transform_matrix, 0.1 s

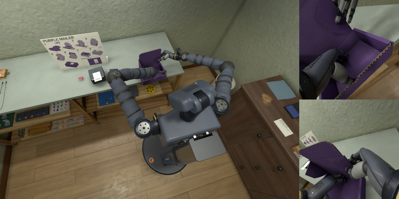R 648 -53 933, -4 88 -47, 100 4 0, 1, tips 14 38 122, 21 53 124, 4 55 125, -13 57 121, -28 53 109. L 572 27 816, 2 0 -100, -99 16 -2, 90, tips 15 4 125, 21 -99 126, 3 -102 125, -13 -99 122, -28 -99 105. Base. Camera -113 254 1810, 42 -14 -90, -27 -96 2
right matrix: -0.019 0.999 -0.037 0.648 0.468 0.042 0.883 -0.053 0.884 0.000 -0.468 0.933; gripper: 0.001; thumb: 0.014 0.038 0.122; index: 0.021 0.053 0.124; middle: 0.004 0.055 0.125; ring: -0.013 0.057 0.121; little: -0.028 0.053 0.109
left matrix: -0.155 -0.988 0.016 0.572 -0.988 0.155 0.001 0.027 -0.003 -0.015 -1.000 0.816; gripper: 0.090; thumb: 0.015 0.004 0.125; index: 0.021 -0.099 0.126; middle: 0.003 -0.102 0.125; ring: -0.013 -0.099 0.122; little: -0.028 -0.099 0.105
base: 0.000 0.000 0.000

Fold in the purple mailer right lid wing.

right matrix: -0.017 0.999 -0.045 0.647 0.469 0.048 0.882 -0.048 0.883 -0.006 -0.469 0.932; gripper: 0.000; thumb: 0.015 0.042 0.122; index: 0.021 0.049 0.123; middle: 0.004 0.053 0.125; ring: -0.013 0.055 0.120
left matrix: -0.163 -0.987 0.003 0.571 -0.987 0.163 -0.001 0.027 0.000 -0.003 -1.000 0.809; gripper: 0.088; thumb: 0.016 0.000 0.126; middle: 0.005 -0.102 0.125; little: -0.028 -0.100 0.105
